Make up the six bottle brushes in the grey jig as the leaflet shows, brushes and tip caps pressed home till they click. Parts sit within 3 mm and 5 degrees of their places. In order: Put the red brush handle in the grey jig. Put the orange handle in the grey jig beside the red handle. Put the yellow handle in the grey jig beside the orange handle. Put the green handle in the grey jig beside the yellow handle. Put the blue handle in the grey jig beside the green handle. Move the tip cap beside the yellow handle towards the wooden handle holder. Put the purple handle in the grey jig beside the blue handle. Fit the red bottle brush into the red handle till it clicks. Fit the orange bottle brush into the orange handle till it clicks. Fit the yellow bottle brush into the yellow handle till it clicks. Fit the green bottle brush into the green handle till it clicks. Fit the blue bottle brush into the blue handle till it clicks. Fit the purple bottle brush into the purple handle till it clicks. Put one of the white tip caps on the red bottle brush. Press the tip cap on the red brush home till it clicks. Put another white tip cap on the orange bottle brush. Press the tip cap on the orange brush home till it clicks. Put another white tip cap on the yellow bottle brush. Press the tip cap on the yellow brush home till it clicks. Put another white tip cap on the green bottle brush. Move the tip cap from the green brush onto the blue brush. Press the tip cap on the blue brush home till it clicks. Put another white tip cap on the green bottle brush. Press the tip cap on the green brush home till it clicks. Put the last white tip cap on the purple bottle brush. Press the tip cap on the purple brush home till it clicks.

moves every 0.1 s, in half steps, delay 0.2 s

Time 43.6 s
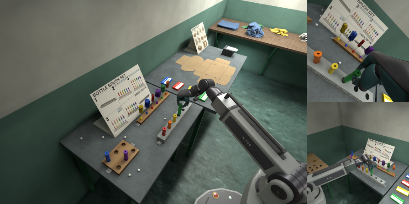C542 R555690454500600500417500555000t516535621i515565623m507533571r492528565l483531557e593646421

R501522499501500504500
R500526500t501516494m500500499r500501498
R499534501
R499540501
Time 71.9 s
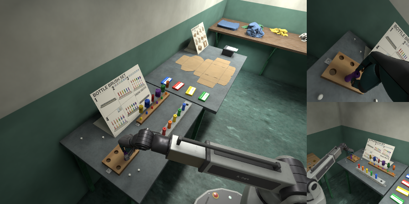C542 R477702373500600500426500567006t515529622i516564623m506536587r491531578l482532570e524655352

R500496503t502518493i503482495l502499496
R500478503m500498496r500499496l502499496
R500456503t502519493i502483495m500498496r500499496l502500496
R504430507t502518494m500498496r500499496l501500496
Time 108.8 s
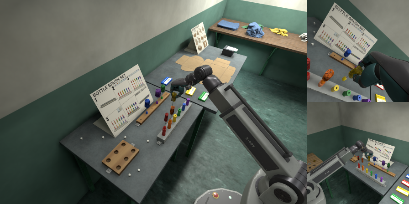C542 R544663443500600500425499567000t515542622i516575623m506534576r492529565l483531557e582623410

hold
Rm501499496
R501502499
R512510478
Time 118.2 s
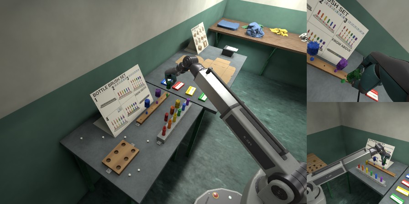C542 R539670483500600501426499567005t515528622i516565623m507532574r492528567l483530558e576627443

R546474424
R540480432m500501498r500501498
R533490444
R521502464
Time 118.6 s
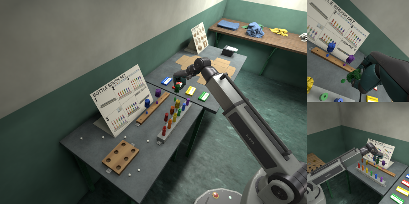C542 R550664465500600501426499567006t515528622i516565623m507532572r492528565l483531557e586623427

R512506481
hold
R500502500
Rt504526489l501500500
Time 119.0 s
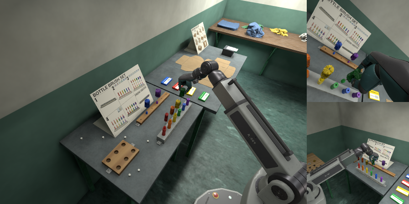C542 R554663457500600501426499567006t515528622i516565623m507533570r492529564l483531557e589623422

hold
R499500501
R499502499
R502510484499500499500
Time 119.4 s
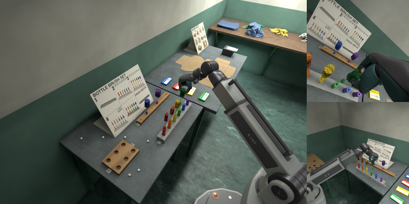C542 R554664457500600500426500567006t515528622i516565623m507533570r493529564l483531556e589623422

R504518472497500497500
R502520482
R499518499
R498514507
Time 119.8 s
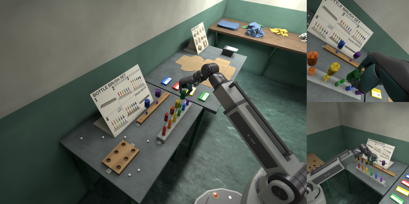C542 R555667453501600499426501567006t515528622i516565623m507533570r493529564l483531556e590626418

R498512507
R498508504
R499506501
hold
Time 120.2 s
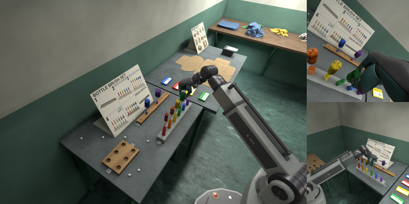C542 R555669454501600499426502567006t515528622i516565623m507533570r493529564l483531556e589628419

R500502500
hold
hold
R499508501t505530487i505469489r499500499
R499516501t506536482i507463484
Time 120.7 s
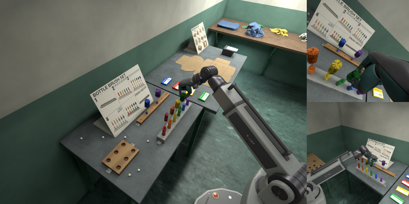C542 R555670454501600499426501567006t515528622i516565623m507533570r493529564l483531556e590628419

R499520501i507461483
R499522501t505538480i507461482
R499520501t505538481
R499520501
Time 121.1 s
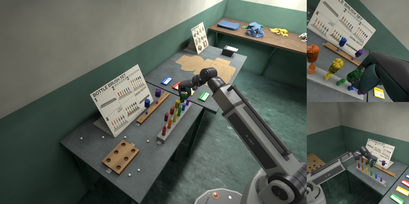C542 R555672454501600499426501567005t516529621i515565623m507533570r492529564l483531556e590631419

hold
hold
R499510501t502520493i504479494
R499502501t501500500i499500500r501500500l501500500
Rt500499500i499500500r501500500l501500500
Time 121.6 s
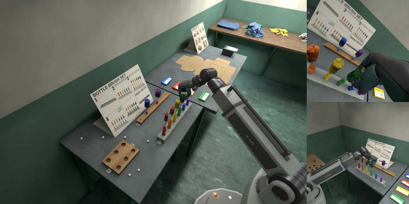C542 R555673454501600499426501567006t516528622i516565623m507533570r492529564l483531556e589631419

Ri499501500r499500500l500500501
Rt500500499r499500500l499500500
Rt500500499i500501500
Rt500496500i500505500m500500501l500500501
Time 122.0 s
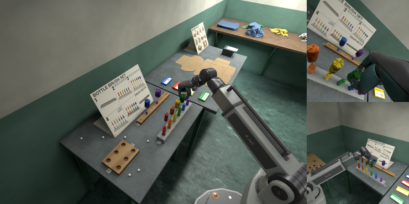C542 R555673454501600499426502567009t516526622i516567623m507533570r492529564l483531557e589631419

Rt499491500i499510500m500502505r500500505l501500506
Rt499489501i500513500m500501510r500501510l500500509
R499496501t499490501i500511500m500500509l500500508
R499480501i500506499m499501509r499501506l500501507
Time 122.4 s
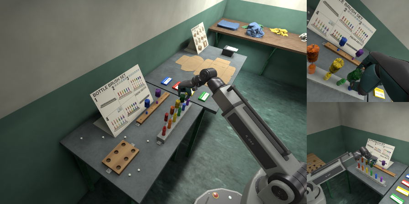C542 R555673454501600499426502567021t516519622i515576623m507534575r492529569l483531561e589631419

R499460501t500498500i500502500m499502505r499502504l500502506
R493438501m499503505r499501503
R481424504m500501503r500501502
R453436506500500500500m500501502
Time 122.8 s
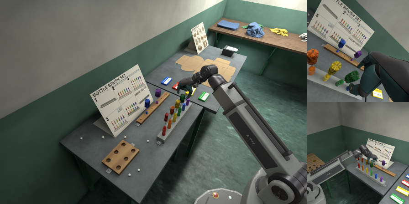C542 R554664454501600499426501567030t515514622i515582623m506535584r491531577l482532569e589623419

R425454508m500500502
R408480510l500500501
R402500510
R398512511501500501500l500500501
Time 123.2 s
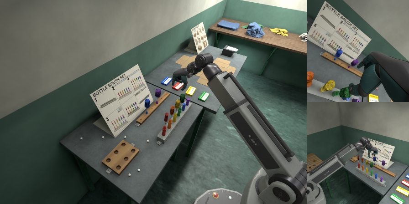C542 R539653456502600499426502567030t515514622i515582623m506536587r491531578l482532569e575614422

R399518510
R401522508
R405528507500500503500
R419548507
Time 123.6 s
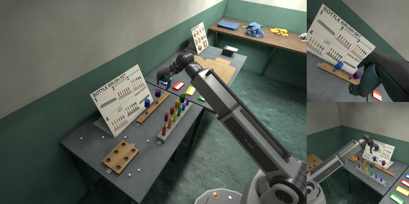C542 R517657458502600499426502567030t515514622i515582623m506536587r491531578l482532570e555616425

R439568505
R459588503
R477598502
R492592500501500501500
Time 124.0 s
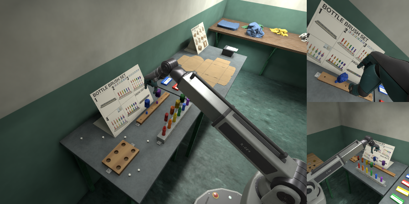C542 R502671459501600499426501567030t515514622i515582623m506536587r491531578l482532570e543627427

R500576500
R501554501
R501538501
R500520500
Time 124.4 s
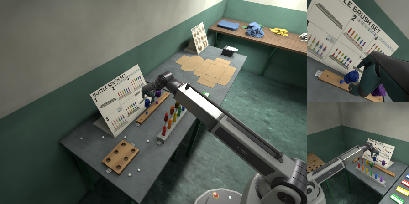C542 R501687459500600500426501567030t515514622i515582623m506536587r491531578l482532570e542642426

hold
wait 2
Rt500503500
R500500503t500504500i500498500
Rt500504500
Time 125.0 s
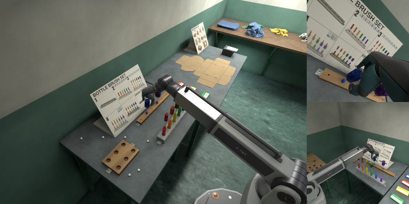C542 R501690459500600500426500567030t515514622i515582623m506536587r491531578l482532570e542644426

R501500501
Ri500498500
Ri500497500
Rt500496500
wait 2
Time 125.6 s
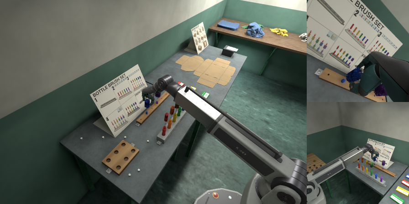C542 R501690459500600500426500567024t515517622i516577623m506536587r491531578l482532570e542644426

Ri499498500
hold
Ri500496500
Ri500493500
Ri500491500
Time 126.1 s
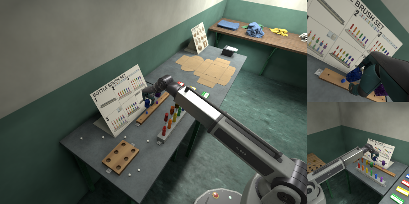C542 R501690459500600500426500567027t515514622i515576623m506536587r491531578l482532570e542644426

Ri500492499
Ri501493499
hold
Ri500499500
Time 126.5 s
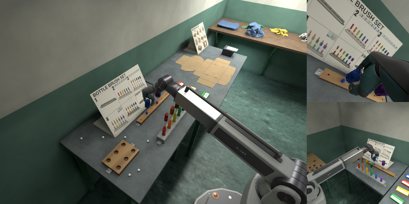C542 R501690459500600500426500567022t515514622i515566623m506536587r491531578l482532570e542644426

Ri500502500
Ri500501500
hold
Ri499501501
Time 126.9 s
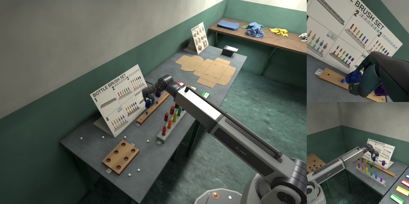C542 R501690459500600500426500567021t515514622i516564622m506536587r491531578l482532570e542644426

hold
hold
Ri501497500
Ri501495499
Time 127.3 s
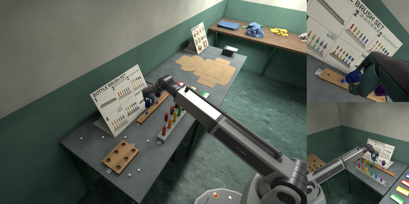C542 R501690459500600500426500567022t515514622i515566623m506536587r491531578l482532570e542644426

hold
Ri500496499
Ri500502501
Rt500503500i499505501
Rt500512498i500497499m500499498r500499498l501500499
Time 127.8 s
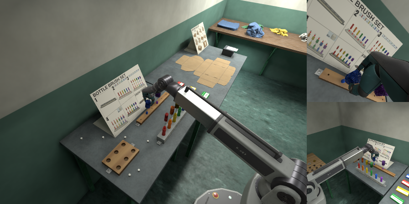C542 R501690459500600500426500567020t515514622i516561622m506536587r491531578l482532570e542644426

Rt501523495i502483495m500498496r500499496l501499496
Rt502529492i504474492l502499496
Rt502525493i504475492m501498496r500499496l502499496
R500488500t503525493i504475491m501498496r500499496l502500496
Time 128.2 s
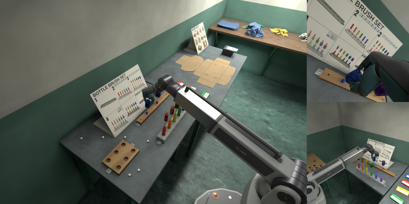C542 R501690459500600500426500567013t515520621i516562622m506535584r492531576l482532568e542644426

R500470500t505527491i499475490m500498496r500499496l501499496
R514452506t508527491m500499496r500499496l501499496
R538440514m500499496r500499496l500499496
R562442519m500499496r500499496
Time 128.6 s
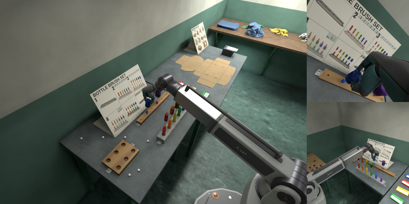C542 R502685459500600500426500567012t514520622i516561622m507532580r492529572l484531562e543639426

R581454525m500499496r500499496l500500498
R592464528t502526492m500499496r500499496l500501498
R595470528
R597472527m500500497r500500497
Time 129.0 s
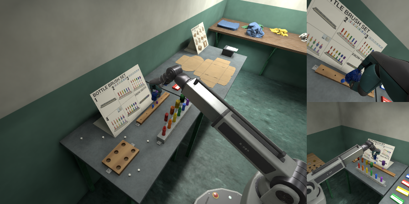C542 R517674463500600500426500567011t517521622i516562622m507531575r492528568l483530559e558630430

R597474524
R598472520
R600474516m500501498r500501498
R593476511
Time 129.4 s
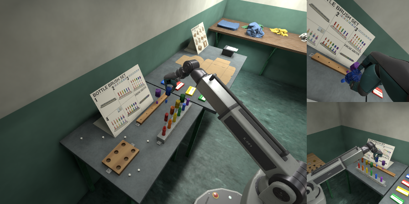C542 R539667469500600500426500567011t516521622i516562622m507531572r492528566l483531557e578625433

R582482511
R563494509
R544502506
R521506502
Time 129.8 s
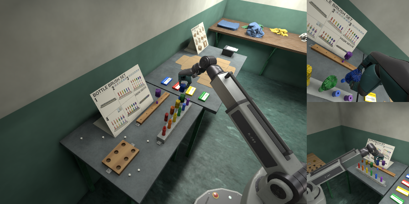C542 R559663471500600500426500567011t516521622i516562622m507532570r492529565l483531557e594622434

R507504502
hold
hold
hold
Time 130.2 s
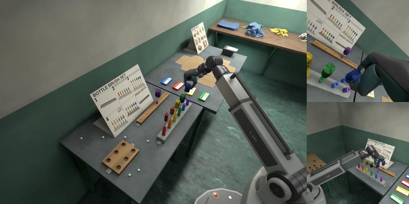C542 R564663471500600500426500567011t516521622i516562622m507532570r492529565l483531557e596623434

hold
R498510489497500494500
R498520477493500490500
R498520486495500491500
R497516500
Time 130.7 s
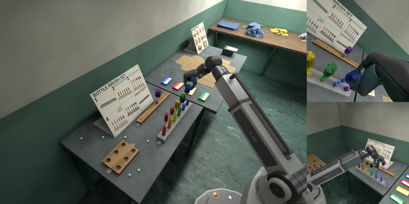C542 R563666469504600497426505567011t516521622i516562622m507532570r492529565l483531557e595623433

R497514506
R497512506
R497510503
R499508501
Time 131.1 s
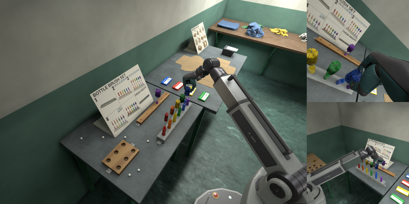C542 R563669469506600497426507567011t516521622i516562622m507532570r492529565l483531557e594626434

hold
R499502501
hold
hold
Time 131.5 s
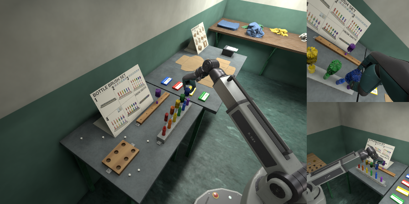C542 R563670469506600497426507567011t516521622i516562622m507532570r492529565l483531557e594627434

R500506500t502531489i505470488r500500498
R500514500t504537484i507464483
R499520501t504538483i507463482
R499522501t505541482i508460480
R499520501
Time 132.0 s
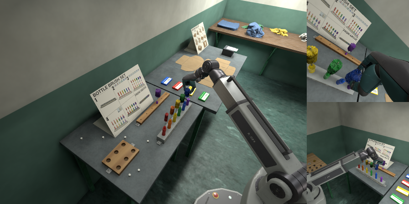C542 R563672469506600497426507567011t516521622i516562622m507532570r492529564l483531557e594629434

R499520501
hold
hold
R499510501t502522494i504478493r500500499
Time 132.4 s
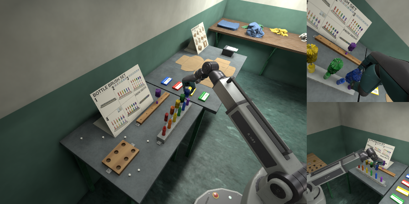C542 R563673469505600497426506567010t515522621i516562622m507532570r492529564l483531557e594629434

R500504500t501500500i500499500r500500501
R500504500t500499500i500501500r499500500
Rr500500499
Rt500501500i499501500r500500499
Rt500500499i499501500
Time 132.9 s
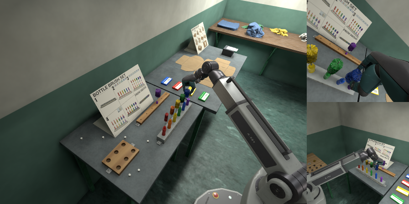C542 R563673469506600497426506567014t515519622i516564623m507532570r492529565l483531557e594629434

Rt500496499i499505500m500500501r500500501
Rt500494500i499513500m500502505r500500504l500500502
Rt500492501i500516500m500502507r499502509l500500509
R499498501t500492501i500514500m500502512l499500506
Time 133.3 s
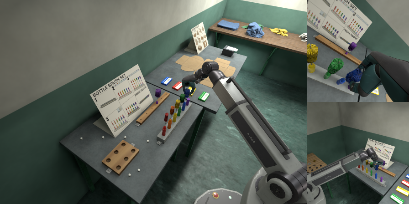C542 R563673469506600497426507567017t516518621i515567623m507532571r492528565l483531557e594629433

R499482501i500508500r499502507l500500507
R499460501t500498500m499502507l500500502
R496436504t500501500m499502505r500501504l500502506
R489420505501500501500t499502500
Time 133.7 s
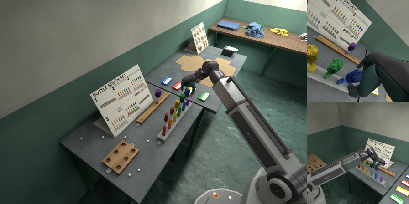C542 R563670469506600497426507567035t515509622i515583623m507534583r491530575l482531565e594626434

R468426516t500502500l500501505
R445444527500500503500l500500502
R425472537
R414496540501500501500
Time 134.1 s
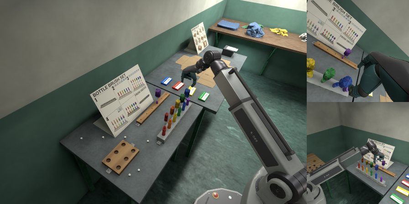C542 R558654471505600497426505567034t515511622i515584623m506536586r492531578l482532570e588612438

R405508539503500503500
R405512537
R408522534501500504500
R417538529
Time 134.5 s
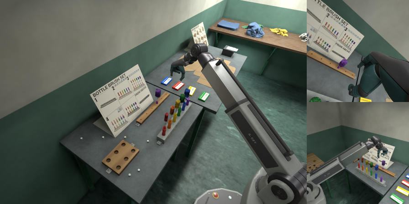C542 R539653480504600498426504567034t515512622i515584623m506536586r492531578l482532570e570612447

R436562522503500503500
R454584516504500504500
R473594509
R487596504
